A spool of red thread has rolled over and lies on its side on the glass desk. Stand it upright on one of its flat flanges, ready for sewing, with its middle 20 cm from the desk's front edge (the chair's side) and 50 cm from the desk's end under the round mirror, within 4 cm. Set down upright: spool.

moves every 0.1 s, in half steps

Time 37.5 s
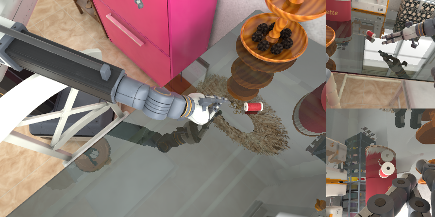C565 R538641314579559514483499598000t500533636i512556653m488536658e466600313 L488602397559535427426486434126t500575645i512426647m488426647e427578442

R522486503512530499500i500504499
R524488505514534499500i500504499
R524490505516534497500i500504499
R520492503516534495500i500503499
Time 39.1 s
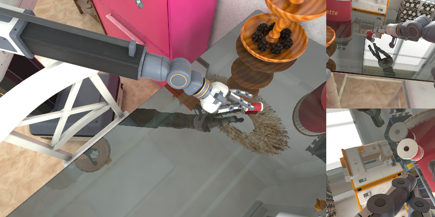C565 R551643312578557473552466579003t500533636i512570649m488536658e479604332 L488602397559535427426486434126t500575645i512426647m488426647e427578442

hold
Ri500503498
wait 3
R498496500
hold
hold
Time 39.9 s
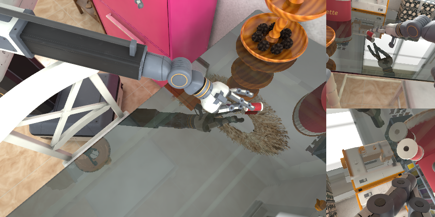C565 R551643312578557473552466578005t500533636i512574647m488536658e479604332 L488602397559535427426486434126t500575645i512426647m488426647e427578442

R496502500
R494510500502502504500
R494514500502502506500
R496514502502502506500
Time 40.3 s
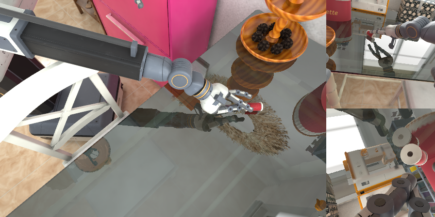C565 R550646312576559473554467578005t500533636i512574647m488536658e480605332 L488602397559535427426486434126t500575645i512426647m488426647e427578442

R494514502
R494512502502502504500
R496508502
R498506502502500504500
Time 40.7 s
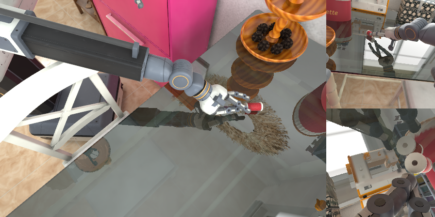C565 R549649313574561472555468577005t500533636i512574647m488536658e480606333 L488602397559535427426486434126t500575645i512426647m488426647e427578442

R496506502
R496504500500500502500
hold
hold
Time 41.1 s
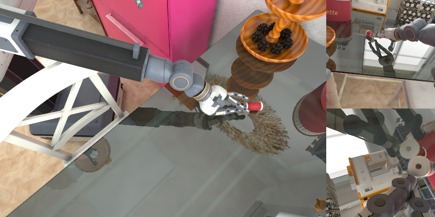C565 R549650313573563473556468577005t500533636i512574647m488536658e480607333 L488602397559535427426486434126t500575645i512426647m488426647e427578442

hold
hold
hold
hold
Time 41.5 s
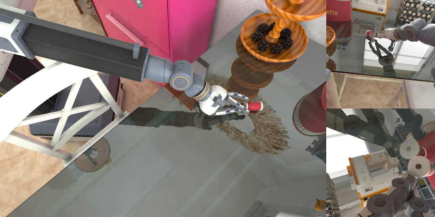C565 R549650313573563473556468577005t500533636i512574647m488536658e480607333 L488602397559535427426486434126t500575645i512426647m488426647e427578442

hold
hold
hold
hold
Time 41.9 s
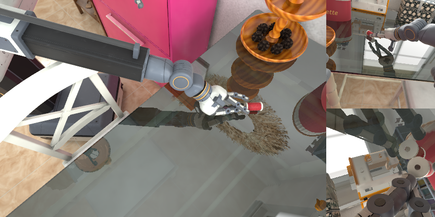C565 R549650313573563473556468577005t500533636i512574647m488536658e480607333 L488602397559535427426486434126t500575645i512426647m488426647e427578442

hold
hold
hold
hold
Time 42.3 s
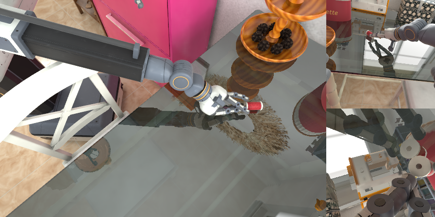C565 R549650313573563473556468577005t500533636i512574647m488536658e480607333 L488602397559535427426486434126t500575645i512426647m488426647e427578442

hold
hold
hold
hold
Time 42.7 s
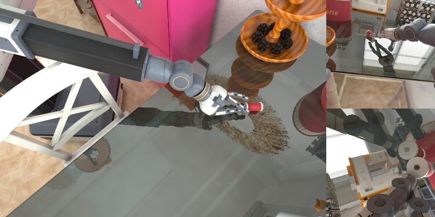C565 R549650313573563473556468577005t500533636i512574647m488536658e480607333 L488602397559535427426486434126t500575645i512426647m488426647e427578442

hold
hold
hold
hold
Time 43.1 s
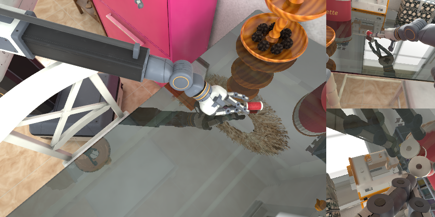C565 R549650313573563473556468577005t500533636i512574647m488536658e480607333 L488602397559535427426486434126t500575645i512426647m488426647e427578442

hold
hold
hold
hold
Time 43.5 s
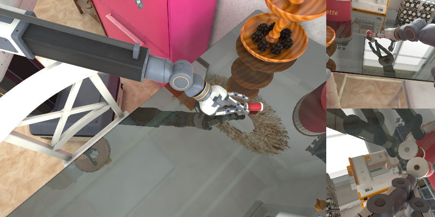C565 R549650313573563473556468577005t500533636i512574647m488536658e480607333 L488602397559535427426486434126t500575645i512426647m488426647e427578442

hold
hold
hold
hold
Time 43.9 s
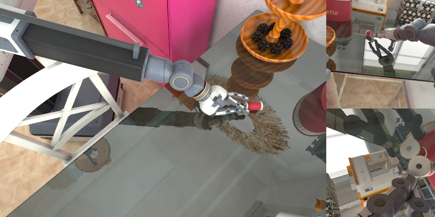C565 R549650313573563473556468577005t500533636i512574647m488536658e480607333 L488602397559535427426486434126t500575645i512426647m488426647e427578442

hold
hold
hold
hold
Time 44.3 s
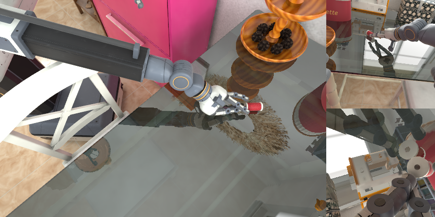C565 R549650313573563473556468577005t500533636i512574647m488536658e480607333 L488602397559535427426486434126t500575645i512426647m488426647e427578442

hold
hold
hold
hold
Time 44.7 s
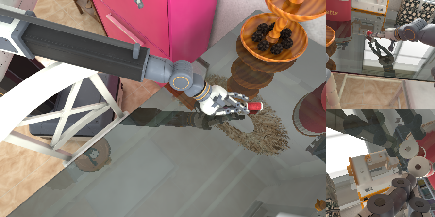C565 R549650313573563473556468577005t500533636i512574647m488536658e480607333 L488602397559535427426486434126t500575645i512426647m488426647e427578442

hold
hold
hold
hold
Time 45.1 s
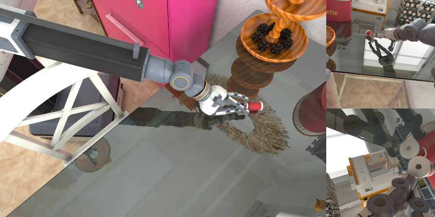C565 R549650313573563473556468577005t500533636i512574647m488536658e480607333 L488602397559535427426486434126t500575645i512426647m488426647e427578442

hold
hold
Rm500476498
hold
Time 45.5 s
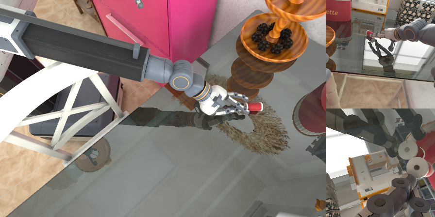C565 R549650313573563473556468577004t500533636i512574647m488535658e480607333 L488602397559535427426486434126t500575645i512426647m488426647e427578442

hold
hold
hold
hold
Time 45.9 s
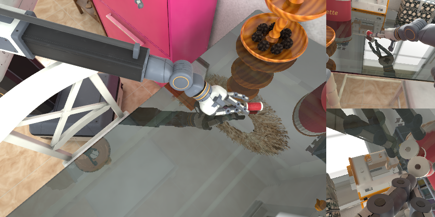C565 R549650313573563473556468577004t500533636i512574647m488534658e480607333 L488602397559535427426486434126t500575645i512426647m488426647e427578442

hold
hold
hold
hold
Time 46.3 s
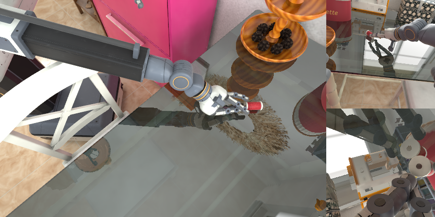C565 R549650313573563473556468577004t500533636i512574647m488534658e480607333 L488602397559535427426486434126t500575645i512426647m488426647e427578442

hold
hold
hold
hold
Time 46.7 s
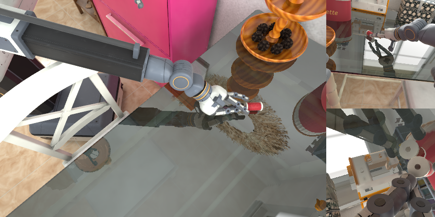C565 R549650313573563473556468577004t500533636i512574647m488534658e480607333 L488602397559535427426486434126t500575645i512426647m488426647e427578442

hold
hold
hold
hold
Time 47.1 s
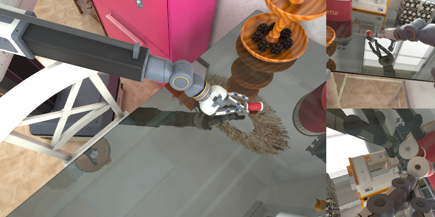C565 R549650313573563473556468577004t500533636i512574647m488534658e480607333 L488602397559535427426486434126t500575645i512426647m488426647e427578442

hold
hold
hold
hold
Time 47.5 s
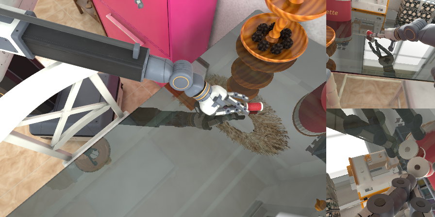C565 R549650313573563473556468577004t500533636i512574647m488534658e480607333 L488602397559535427426486434126t500575645i512426647m488426647e427578442

hold
hold
hold
hold
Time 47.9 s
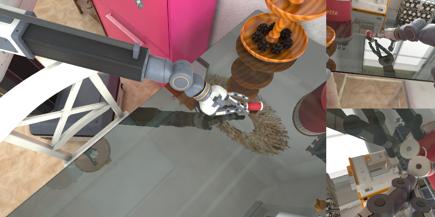C565 R549650313573563473556468577004t500533636i512574647m488534658e480607333 L488602397559535427426486434126t500575645i512426647m488426647e427578442

hold
hold
hold
hold
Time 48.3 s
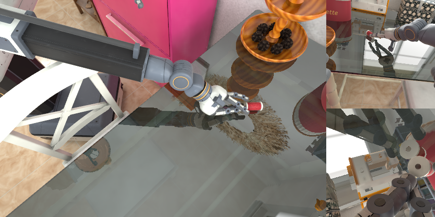C565 R549650313573563473556468577004t500533636i512574647m488534658e480607333 L488602397559535427426486434126t500575645i512426647m488426647e427578442

hold
hold
hold
hold
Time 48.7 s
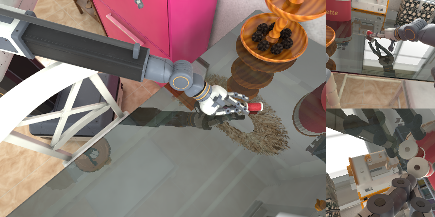C565 R549650313573563473556468577004t500533636i512574647m488534658e480607333 L488602397559535427426486434126t500575645i512426647m488426647e427578442

hold
hold
hold
hold
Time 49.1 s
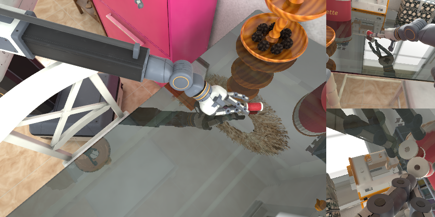C565 R549650313573563473556468577004t500533636i512574647m488534658e480607333 L488602397559535427426486434126t500575645i512426647m488426647e427578442

hold
hold
hold
hold
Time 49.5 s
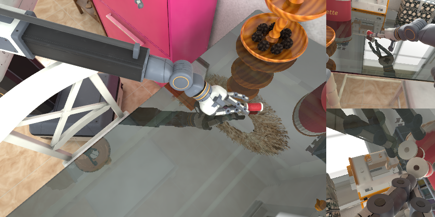C565 R549650313573563473556468577004t500533636i512574647m488534658e480607333 L488602397559535427426486434126t500575645i512426647m488426647e427578442

hold
hold
hold
hold
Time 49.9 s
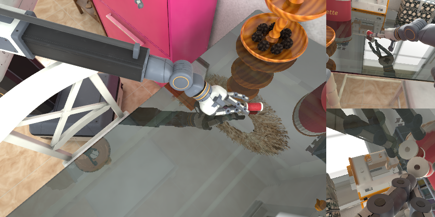C565 R549650313573563473556468577004t500533636i512574647m488534658e480607333 L488602397559535427426486434126t500575645i512426647m488426647e427578442

hold
hold
hold
hold
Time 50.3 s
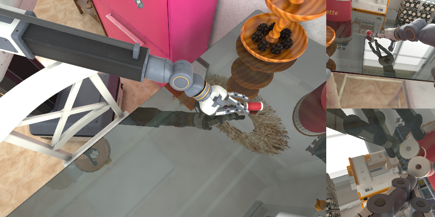C565 R549650313573563473556468577004t500533636i512574647m488534658e480607333 L488602397559535427426486434126t500575645i512426647m488426647e427578442

hold
hold
hold
hold
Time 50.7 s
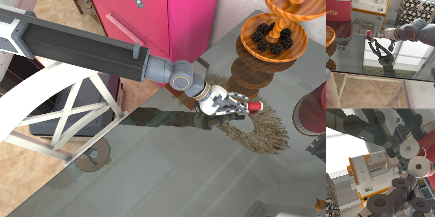C565 R549650313573563473556468577004t500533636i512574647m488534658e480607333 L488602397559535427426486434126t500575645i512426647m488426647e427578442

Ri500502498
hold
Ri500501499
Ri500498500
hold
Ri500497501
Ri500497501
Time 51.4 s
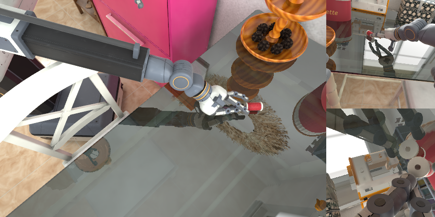C565 R549650313573563473556468577003t500533636i512573646m488534658e480607333 L488602397559535427426486434126t500575645i512426647m488426647e427578442

hold
hold
R498496502i500498500
hold
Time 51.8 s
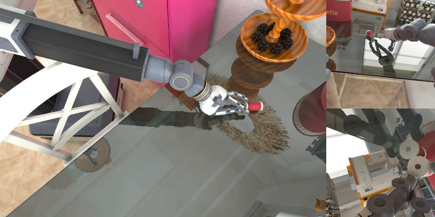C565 R549650313573563473556468577002t500533636i512570646m488534658e480607333 L488602397559535427426486434126t500575645i512426647m488426647e427578442

R498496504
Ri500498500
Ri500498500
Ri500498500
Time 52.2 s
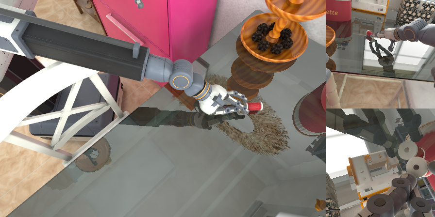C565 R549650313573563473556468577001t500533636i512568646m488534658e480607333 L488602397559535427426486434126t500575645i512426647m488426647e427578442

Ri500498500
R496496502i500497500
R492496502
R490494499500500502500i500497500
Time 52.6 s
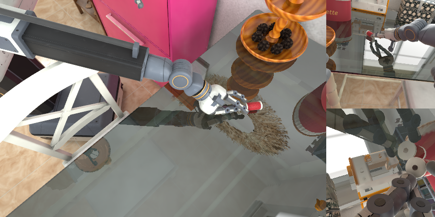C565 R549650313573562473556468577000t500533636i512565646m488534658e480607333 L488602397559535427426486434126t500575645i512426647m488426647e427578442

R488494499i500497500
R486494499500500502500i500497500
R482494501500500502500
R480494499500500504500
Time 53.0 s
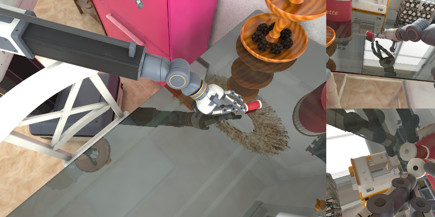C565 R546650313572564473556469577000t500533636i512562646m488534658e478606333 L488602397559535427426486434126t500575645i512426647m488426647e427578442

R480494499500500504500i500499500
R482494499500502504500
R484494501
R488496501500500502500
